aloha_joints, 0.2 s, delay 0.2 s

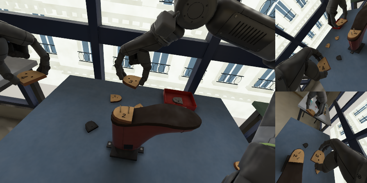R joints -8 114 52 119 113 -69 21, 414 -250 280, 0 0 -100, 89 47 0, 47, tips 15 15 124, 24 77 125, 6 78 125, -10 42 56, -22 42 51. L joints 122 22 -79 81 109 -74 -2, 521 -19 296, 0 0 -100, -40 91 0, 43, tips 16 -17 124, 24 -76 125, 7 -74 125, -10 -43 56, -22 -42 51. Torso joints 170. Base. Camera 159 -56 482, 59 -52 -62, -59 -80 11
[2.128, 0.382, -1.377, 1.407, 1.898, -1.299, -0.036, 0.44, 0.016, -0.017, 0.124, 0.024, -0.076, 0.125, 0.007, -0.074, 0.125, -0.010, -0.043, 0.056, -0.022, -0.042, 0.051, -0.143, 1.988, 0.904, 2.085, 1.964, -1.201, 0.374, 0.49, 0.015, 0.015, 0.124, 0.024, 0.077, 0.125, 0.006, 0.078, 0.125, -0.010, 0.042, 0.056, -0.022, 0.042, 0.051, 0.170, 0.000, 0.000, 0.000]

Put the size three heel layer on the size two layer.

[2.126, 0.382, -1.378, 1.408, 1.898, -1.297, -0.037, 0.29, 0.016, -0.028, 0.122, 0.023, -0.070, 0.124, 0.006, -0.068, 0.124, -0.010, -0.043, 0.055, -0.021, -0.042, 0.051, -0.198, 1.985, 0.986, 2.173, 2.106, -1.142, 0.180, 0.34, 0.015, 0.026, 0.123, 0.024, 0.071, 0.125, 0.006, 0.073, 0.124, -0.010, 0.042, 0.057, -0.022, 0.042, 0.051, 0.170, 0.000, 0.000, 0.000]
